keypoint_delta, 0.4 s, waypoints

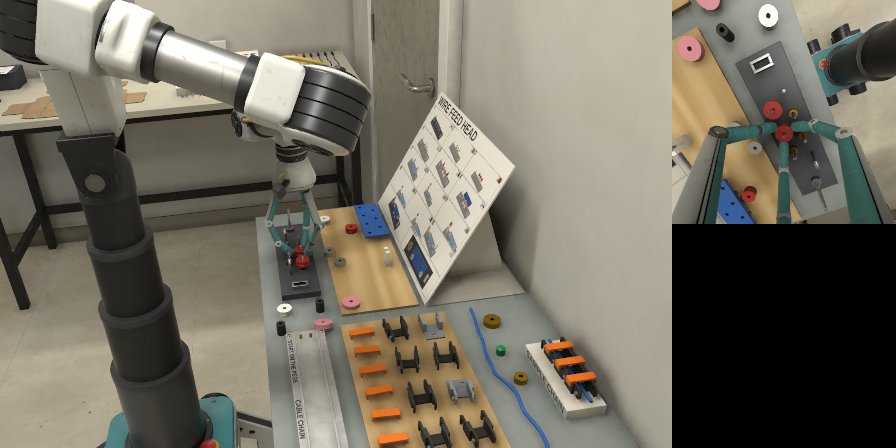R -109 678 1121, 0 100 -1, -70 0 72, 24, tips 0 -18 199, 16 9 200, -16 9 199. Camera 715, -3 49 87, 100 5 0

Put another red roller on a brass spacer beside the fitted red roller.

R507485506503499496492499506t500497500i503501500m496503500
